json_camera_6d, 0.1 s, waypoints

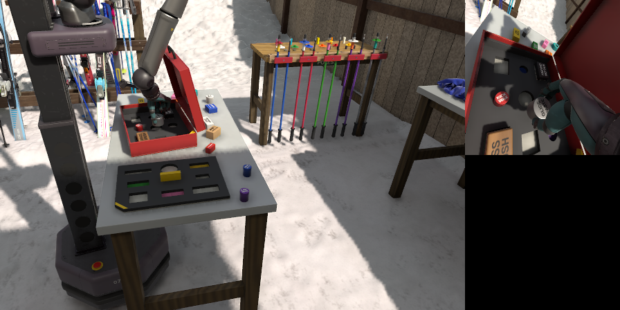R -311 -154 1397, -2 85 52, 22 -50 83, 41, tips 15 18 124, 24 73 126, 6 73 125, -10 43 56, -22 42 51. Base. Camera 1471, 3 -85 -52
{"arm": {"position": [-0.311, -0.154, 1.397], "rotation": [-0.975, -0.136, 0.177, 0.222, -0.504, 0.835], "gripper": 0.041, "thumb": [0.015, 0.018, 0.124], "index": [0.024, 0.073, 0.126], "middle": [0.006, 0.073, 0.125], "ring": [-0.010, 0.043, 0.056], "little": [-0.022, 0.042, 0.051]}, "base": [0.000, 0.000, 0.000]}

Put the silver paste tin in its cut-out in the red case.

{"arm": {"position": [-0.327, -0.155, 1.437], "rotation": [-0.988, -0.106, 0.116, 0.155, -0.518, 0.841], "gripper": 0.026, "thumb": [0.017, 0.038, 0.120], "index": [0.023, 0.062, 0.124], "middle": [0.006, 0.064, 0.123], "ring": [-0.010, 0.044, 0.055], "little": [-0.021, 0.041, 0.051]}, "base": [-0.001, 0.000, 0.000]}
